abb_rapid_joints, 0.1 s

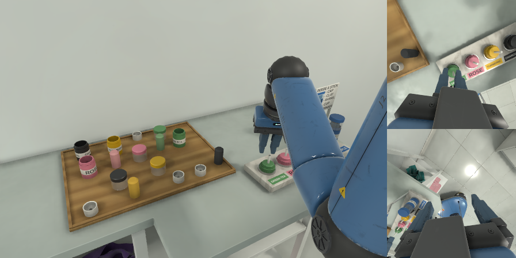R joints 0 38 77 0 -115 10, 637 -213 205, 0 0 -100, -17 -99 0, 94. L joints 5 -2 115 2 -98 -6, 465 239 95, 25 -1 -97, -4 -100 0, 18. Torso joints 764. Base. Camera -103 397 475, 86 6 -51, 8 -100 1
T_ROB_R: MoveAbsJ [-0.2,38.2,77.1,0.0,-115.2,10.0], vmax, fine, tool0;
T_ROB_R: g_MoveTo 94.0;
T_ROB_L: MoveAbsJ [4.7,-2.4,114.8,2.0,-97.9,-6.4], vmax, fine, tool0;
T_ROB_L: g_MoveTo 18.4;
Set_torso [764.4];
Set_base [0.0,0.0,0.0];

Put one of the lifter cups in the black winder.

T_ROB_L: MoveAbsJ [9.2,-1.2,113.6,3.0,-96.5,-8.1], vmax, fine, tool0;
